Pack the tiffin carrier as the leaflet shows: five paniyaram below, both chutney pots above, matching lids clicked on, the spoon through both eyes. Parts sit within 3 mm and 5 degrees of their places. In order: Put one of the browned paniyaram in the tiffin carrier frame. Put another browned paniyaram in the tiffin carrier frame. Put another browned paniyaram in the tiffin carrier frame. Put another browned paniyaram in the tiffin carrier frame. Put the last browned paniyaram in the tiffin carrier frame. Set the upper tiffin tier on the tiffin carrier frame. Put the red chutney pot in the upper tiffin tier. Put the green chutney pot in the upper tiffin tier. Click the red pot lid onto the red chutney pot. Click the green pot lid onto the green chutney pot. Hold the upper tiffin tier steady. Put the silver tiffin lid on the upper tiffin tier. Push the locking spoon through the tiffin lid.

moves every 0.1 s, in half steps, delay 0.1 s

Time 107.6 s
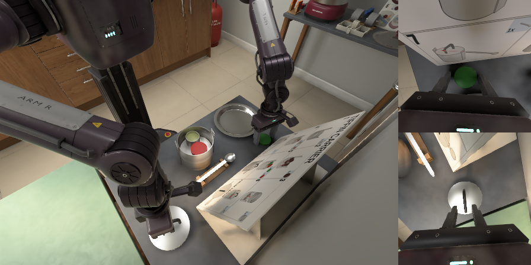C552 R479637282500600500534500406034e413536300 L561656361505599489411500454053e539547430

L500498503500500500490
L500498503500500500490
L500492503500500500490
L498480501
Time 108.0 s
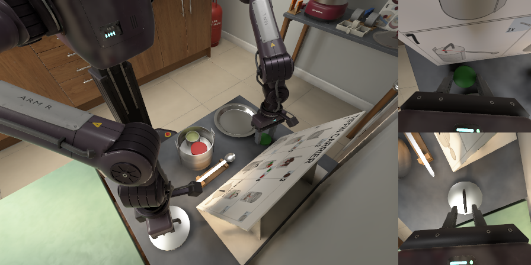C552 R479637282500600500534500406034e413536300 L562656361505599489411500454052e539547430

L496456501
L494426502
L483408500
L468406496502502499500
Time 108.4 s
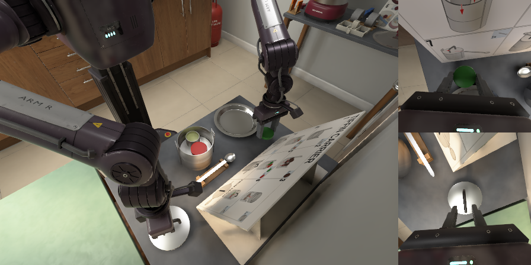C552 R479637282500600500534500406034e413536300 L560641360506599488411500454052e540539434

L448418493
L429434490501502502500
L415452488
L406472486501502502500e489480478
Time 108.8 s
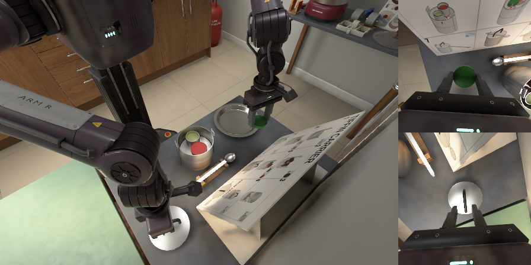C552 R479637282500600500534500406034e413536300 L546626358506599489410500456052e539531436

L402484484500504500500
L399488484
L401490485500502500500
L402492487
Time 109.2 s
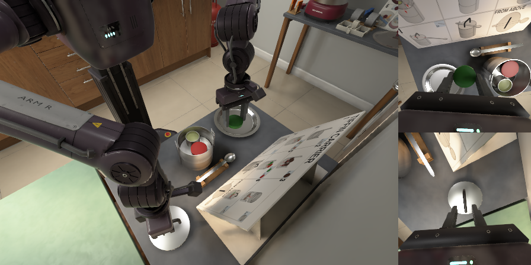C552 R479637282500600500534500406034e413536300 L524623354506599489410501457052e536529430

L401492485500502503500
L401492485501504502500
L406502486
L415520488500502500500
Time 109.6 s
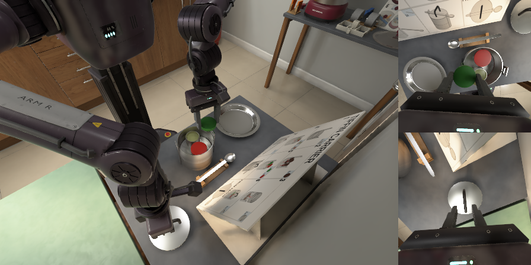C552 R479637282500600500534500406034e413536300 L502623350505599489409500459052e532529419

L440530492e481514460
L474526499498502501500
L495518504
hold
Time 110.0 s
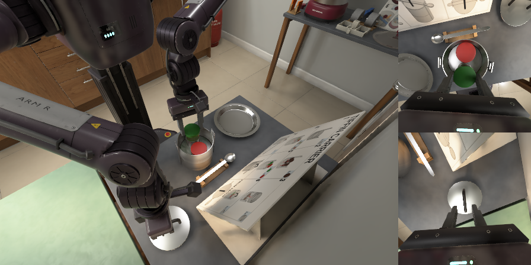C552 R479637282500600500534500406034e413536300 L494629349504599489408500460052e529532414

hold
hold
hold
hold
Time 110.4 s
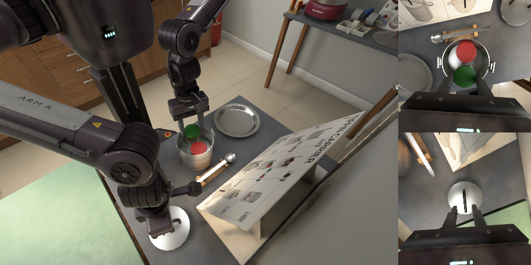C552 R479637282500600500534500406034e413536300 L494629349505599489408500460052e529532414

hold
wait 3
L500510503
L500524503
L500530503
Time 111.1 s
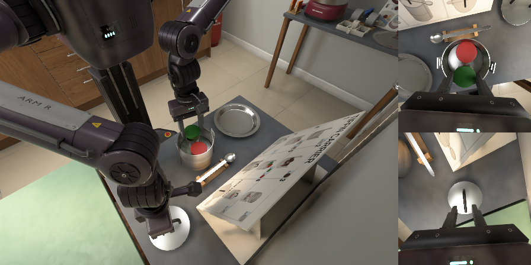C552 R479637282500600500534500406034e413536300 L494631349505599489408500460052e529533413

L500528503
L500524503
L499520506
L501520504
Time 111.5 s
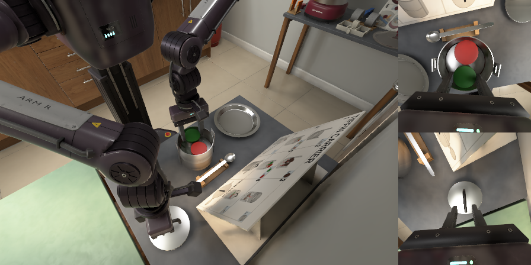C552 R479637282500600500534500406034e413536300 L494636349505599489408500460052e529536412

L500512503
L500506503
L498500501
hold
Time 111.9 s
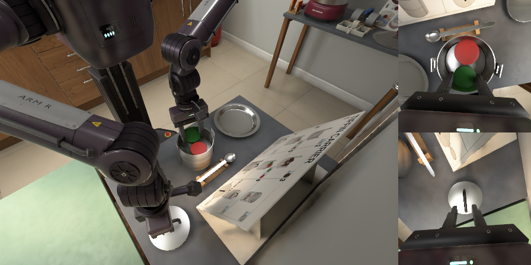C552 R479637282500600500534500406034e413536300 L494636349505599489408500460052e529537412

L498500504500500500500
L498500504
hold
L498500504501500502510
L498500504501500502506
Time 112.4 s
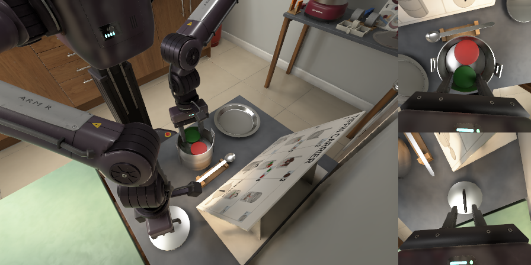C552 R479637282500600500534500406034e413536300 L494636349505599488408500460052e529536412

hold
hold
R500500503 L500496503
R500508503 L500488503
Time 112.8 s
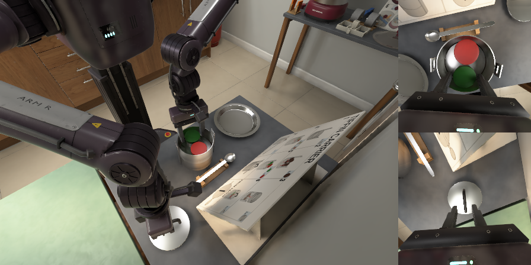C552 R479637282500600500534500406034e413536300 L494637349505599489408500460058e529537412

R500518503500498500500 L501474502
R500532503 L505450504
R500540503498498501500 L515432507503502500500
R500532503 L543434511
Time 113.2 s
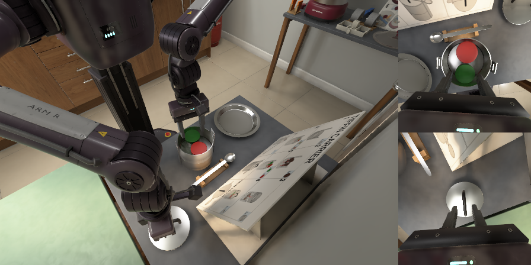C552 R479644282500600500535500406034e415539300 L496627349505599490408500461058e530531415

R500520503 L573450519504502502500
R500508503 L591470523504502502500e519478550
L598486523504502502500
L598490523504502502500
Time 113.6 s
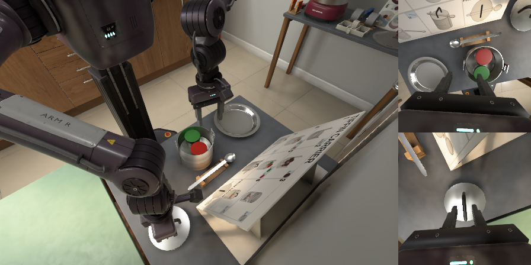C552 R479647282500600500535500406034e416541300 L514619353503600492407500462058e534526426

L598490523503502500500
L598492523503502500500
L596492524506502501500
L597490521
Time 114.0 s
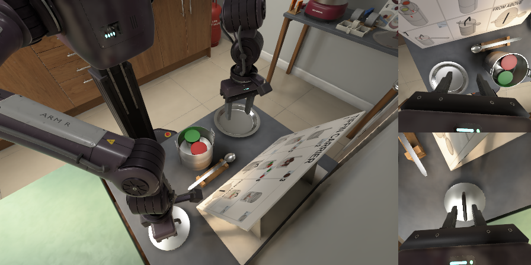C552 R479647282500600500535500406034e416541300 L537617358501600495407500464058e536526433

L597490521503502500500
L596492524503504500500
L596490524504504499500
L595490522504502499500e491498470
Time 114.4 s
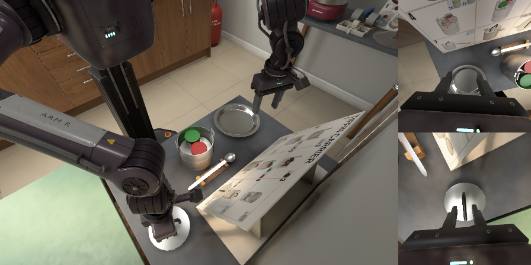C552 R479647282500600500535500406034e416541300 L559616363500600498406500466058e537526434

L587492518503502500500
L562492514
L533496511502500499500
hold
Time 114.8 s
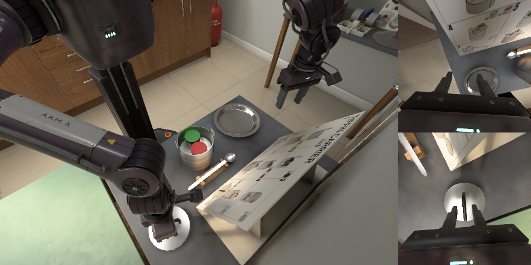C552 R479647282500600500535500406034e416541300 L573614366500600500406500467058e535526429

L500498503
hold
hold
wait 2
L497500502
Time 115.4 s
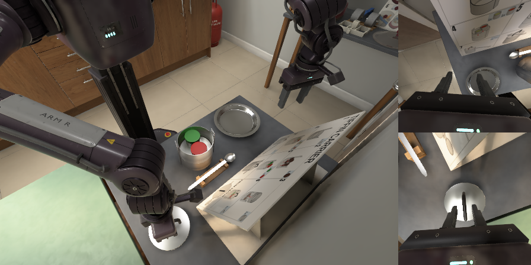C552 R479647282500600500535500406034e416541300 L574614366500600500406500467058e535526429

hold
L498500504
hold
hold
hold
R498498501500500500466
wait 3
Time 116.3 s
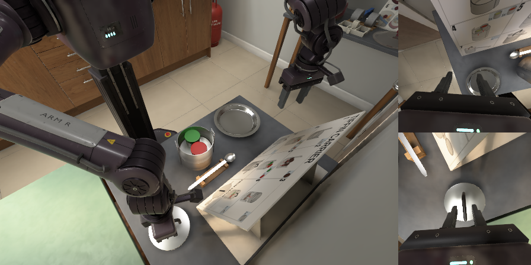C552 R479647282500600500535500406034e416541300 L574615366500600500406500467058e535526429

hold
hold
hold
hold
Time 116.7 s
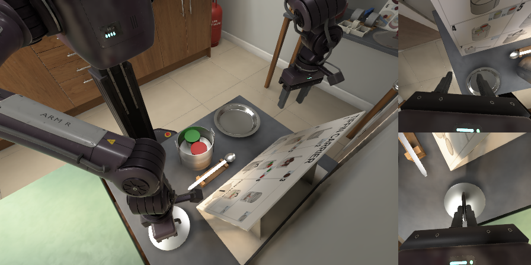C552 R479647282500600500535500406008e416541300 L574615366500600500406500467058e535526429

R498492504
R498480504
R498460501500506500500
R498438501500516500500
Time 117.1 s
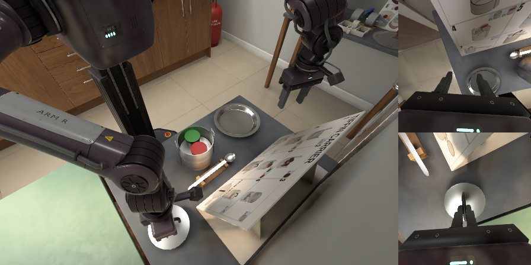C552 R479643282500600500533500406008e414539300 L574615366500600500406500467058e535526429

R499426506500526500500
R501426512500532500500
R503430518500534500500
R506434525500534500500
